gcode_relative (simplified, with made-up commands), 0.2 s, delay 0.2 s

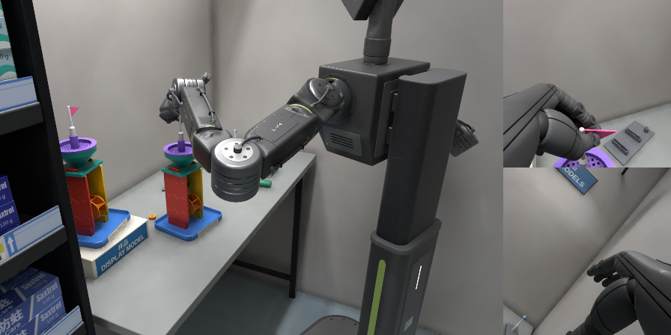R 351 -372 358, 69 32 -65, 59 27 76, 81, tips 13 -10 103, 18 89 104, 3 90 105, -11 90 102, -24 88 86. L 428 345 338, 32 -58 -75, -93 -36 -12, 0, tips 13 -34 103, 20 -43 105, 5 -43 105, -9 -36 47, -18 -35 43. Base. Camera -513 964 675, 67 -63 -40, -68 -73 1

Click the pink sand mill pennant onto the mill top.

T1 G91 G1 X-0.3 Y-0.3 Z0.0
T2 G91 G1 X-0.4 Y-0.4 Z-3.3
